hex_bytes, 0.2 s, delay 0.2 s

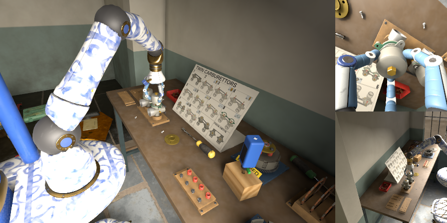R -52 431 846, 1 100 0, -49 0 87, 50, tips 0 -32 146, 29 17 146, -30 17 146. Base. Camera 1410, 1 52 85, 100 -2 0

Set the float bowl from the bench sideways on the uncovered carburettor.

7FF802851800800800C02800800800800800800800800800800800800
